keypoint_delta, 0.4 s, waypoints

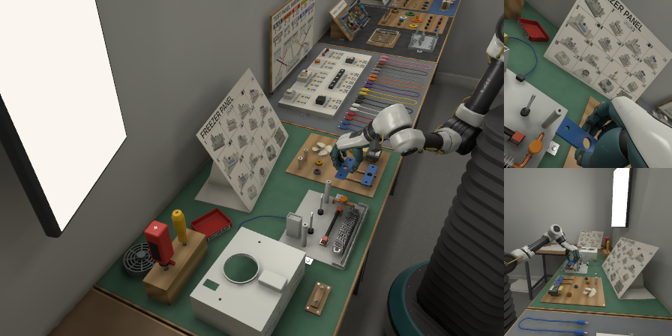R 256 820 965, -2 100 1, -88 -2 47, 25, tips 15 27 124, 20 66 125, 5 66 125, -13 66 121, -28 63 109. Base. Camera 927, -2 64 76, 100 3 0

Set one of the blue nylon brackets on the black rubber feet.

R431477416486500508512500494t501520494i500487496m500493498r500500500l500501500 B500500500
